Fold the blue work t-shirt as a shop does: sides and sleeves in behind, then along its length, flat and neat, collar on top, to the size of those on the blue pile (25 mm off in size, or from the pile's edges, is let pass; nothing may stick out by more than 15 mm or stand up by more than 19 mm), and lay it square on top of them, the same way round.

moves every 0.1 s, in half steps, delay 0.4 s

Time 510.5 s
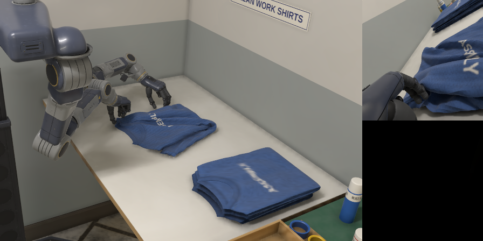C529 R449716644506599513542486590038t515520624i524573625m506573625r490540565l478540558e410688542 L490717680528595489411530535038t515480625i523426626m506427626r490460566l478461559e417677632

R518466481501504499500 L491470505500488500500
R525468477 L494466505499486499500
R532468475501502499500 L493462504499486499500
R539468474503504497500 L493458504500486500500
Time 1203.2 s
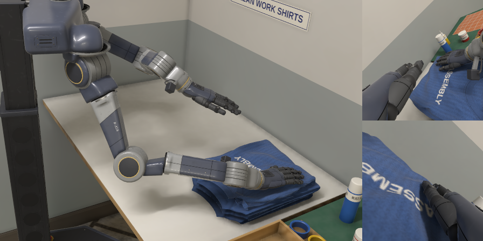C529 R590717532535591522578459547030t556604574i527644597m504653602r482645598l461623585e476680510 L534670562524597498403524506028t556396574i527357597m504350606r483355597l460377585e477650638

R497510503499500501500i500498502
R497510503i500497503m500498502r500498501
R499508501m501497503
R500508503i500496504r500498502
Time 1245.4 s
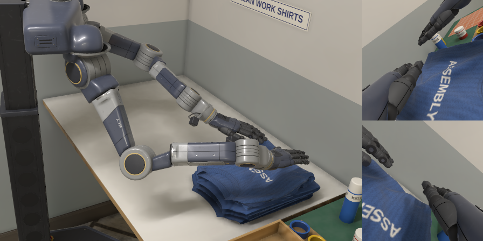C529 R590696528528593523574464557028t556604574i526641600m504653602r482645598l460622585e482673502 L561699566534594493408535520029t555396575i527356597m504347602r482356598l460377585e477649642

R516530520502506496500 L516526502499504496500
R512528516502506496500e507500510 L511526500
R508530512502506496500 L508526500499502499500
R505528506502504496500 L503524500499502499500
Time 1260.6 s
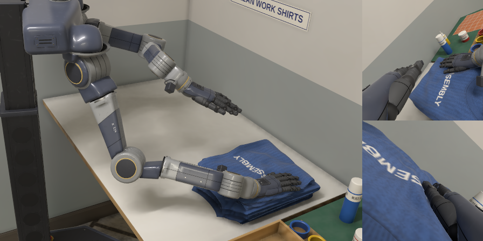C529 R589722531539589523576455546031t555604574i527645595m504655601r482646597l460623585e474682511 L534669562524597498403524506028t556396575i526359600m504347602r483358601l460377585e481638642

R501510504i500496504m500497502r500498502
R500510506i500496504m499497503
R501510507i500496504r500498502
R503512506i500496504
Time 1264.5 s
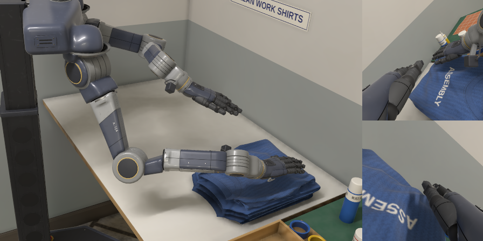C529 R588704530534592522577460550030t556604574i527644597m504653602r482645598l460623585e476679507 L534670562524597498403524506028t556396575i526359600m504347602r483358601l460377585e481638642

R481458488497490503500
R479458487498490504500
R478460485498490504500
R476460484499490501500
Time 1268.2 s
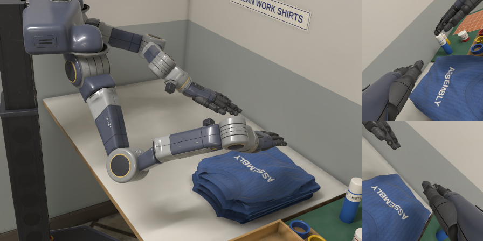C529 R565673511518596522561471574029t556604574i527644597m504653602r482645598l460623585e476668489 L534670562524597498403524506028t556396575i526359600m504347602r483358601l460377585e481638642

R515534513502510496500
R514534515503510497500
R514534515501510499500
R514534515500510497500
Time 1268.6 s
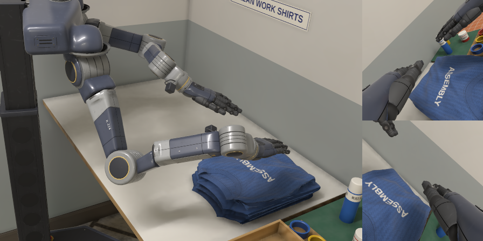C529 R569681513520595522566470569029t556604574i527644597m504653602r482645598l460623585e475671492 L534670562524597498403524506028t556396575i526359600m504347602r483358601l460377585e481638642

R512534516502510496500
R514534515503510497500
R514534515501510499500
R512534516500510497500
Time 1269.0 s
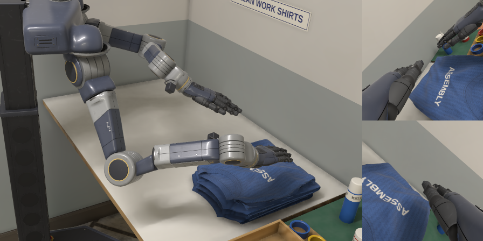C529 R573689516523595521570468564029t556604574i527644597m504653602r482645598l460623585e473675496 L534670562524597498403524506028t556396575i526359600m504347602r483358601l460377585e481638642

R512534516500510497500
R512532516502508496500
R512530516502508496500
R512528516503508497500
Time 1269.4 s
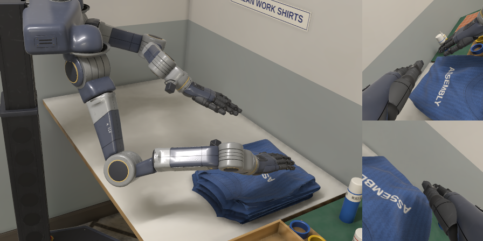C529 R576697519526594521574466558029t556604574i527644597m504653602r482645598l460623585e472678500 L534670562524597498403524506028t556396575i526359600m504347602r483358601l460377585e481638642

R510528513501506499500
R505526509500506497500e497504506
R501526507500506497500e494504505
R498526504
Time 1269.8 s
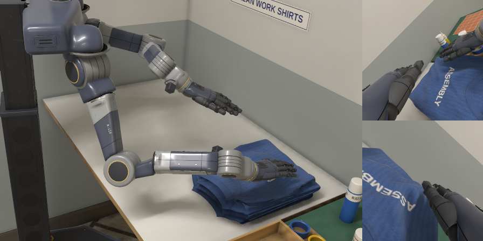C529 R580704522530593520577464552029t556604574i527644597m504653602r482645598l460623585e471681504 L534670562524597498403524506028t556396575i526359600m504347602r483358601l460377585e481638642

R498524504
R499520501
R499518501
R497510500
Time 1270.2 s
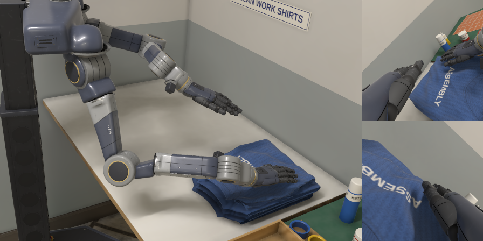C529 R582711524532593519579463548029t556604574i527644597m504653602r482645598l460623585e470682506 L534670562524597498403524506028t556396575i526359600m504347602r483358601l460377585e481638642

hold
hold
hold
hold
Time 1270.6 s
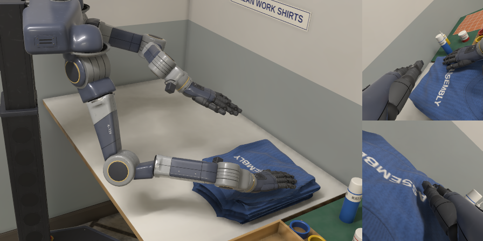C529 R582716525532593519579463548029t556604574i527644597m504653602r482645598l460623585e470682507 L534670562524597498403524506028t556396575i526359600m504347602r483358601l460377585e481638642

R499488501
R499478501
R497472500
R496470498
R496468498500498500500
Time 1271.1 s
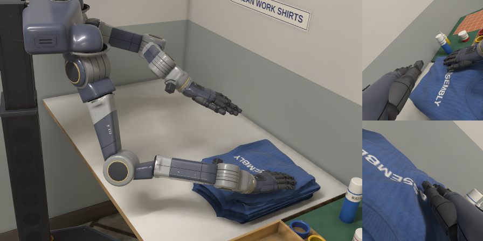C529 R582716525532593519579463548030t556604574i527644597m504653602r482645598l460623585e470683507 L534670562524597498403524506028t556396575i526359600m504347602r483358601l460377585e481638642

R496466498499496501500
R492462494499494501500
R487462493497492503500
R488462490498492504500
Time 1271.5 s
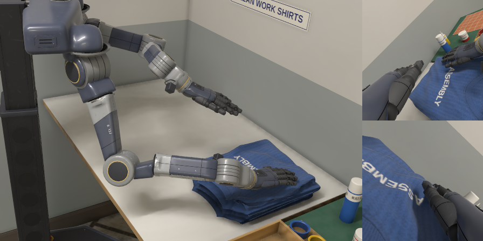C529 R582711524532593519579463548030t556604574i527644597m504653602r482645598l460623585e470682506 L534670562524597498403524506028t556396575i526359600m504347602r483358601l460377585e481638642

R486460488498492504500
R483458488499492501500
R485458490499490501500e508484476
R483458488499490501500 Le501496499
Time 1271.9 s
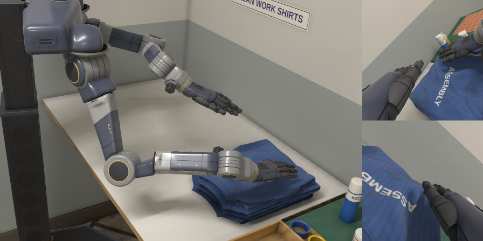C529 R580704523530593520578464552030t556604574i527644597m504653602r482645598l460623585e471680504 L534670562524597498403524506028t556396575i526359600m504347602r483358601l460377585e481638642

R483458488499488501500
R482458490499488501500
R481458488497488503500
R479458487497490503500
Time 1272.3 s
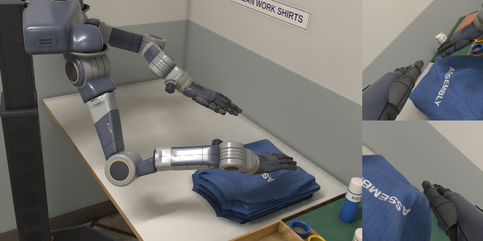C529 R578695520527594520575466557030t556604574i527644597m504653602r482645598l460623585e473678500 L534670562524597498403524506028t556396575i526359600m504347602r483358601l460377585e481638642

R479460487500490503500
R479460487500488503500
R479462487497488503500
R479462487497490503500
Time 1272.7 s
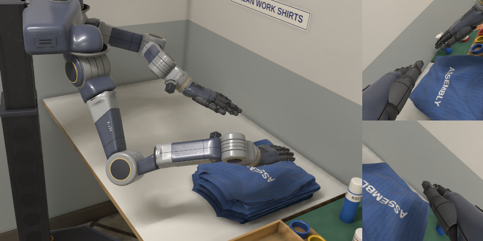C529 R574687517524595521570468564030t556604574i527644597m504653602r482645598l460623585e475674496 L534670562524597498403524506028t556396575i526359600m504347602r483358601l460377585e481637642

R478462488499490501500
R478464488499490501500
R478468488499490501500
R479470489499492501500
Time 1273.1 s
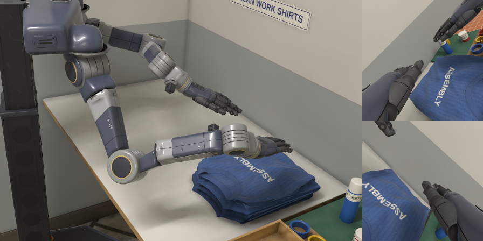C529 R570678514520596521565470570030t556604574i527644597m504653602r482645598l460623585e476670492 L534670562524597498403524506028t556396575i526359600m504347602r483358601l460377585e481637642

R479472489499492501500
R480472491499492501500e503480483
R482474490499494501500
R483480491500494503500
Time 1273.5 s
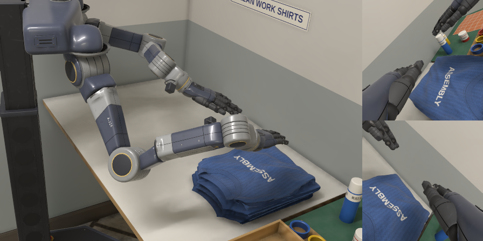C529 R566671511518596522560472575030t556604574i527644597m504653602r482645598l460623585e477666489 L534670562524597498403524506028t556396575i526359600m504347602r483358601l460377585e481638642

R486482494499494501500
R490488498
hold
hold
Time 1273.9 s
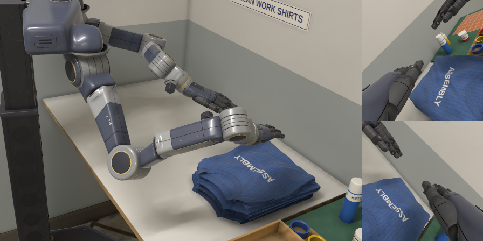C529 R562666509516596521556473579030t556604574i527644597m504653602r482645598l460623585e478663485 L534670562524597498403524506028t556396575i526359600m504347602r483358601l460377585e481638642

hold
Lt503502501i500499499
Lt518519511i499507507m500506506r500499498l500500501
Lt521547530i497520517m500519515r501505505l501502504
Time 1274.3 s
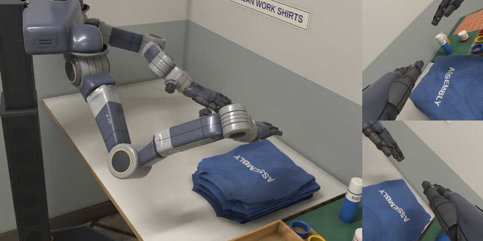C529 R560663507515597521554474580030t556604574i527644597m504653602r482645598l460623585e478661484 L534670562524597498403524506028t556396575i526359600m504347602r483358601l460377585e481638642

Lt500576543i495531521m500532519r503520514l505507509
Lt457591540i496524515m500533515r504526516l509513513
Lt445573523i498517509m500524509r504527513l510515513
Lt457544505m500516504
Lt480520497r501508503l503506504
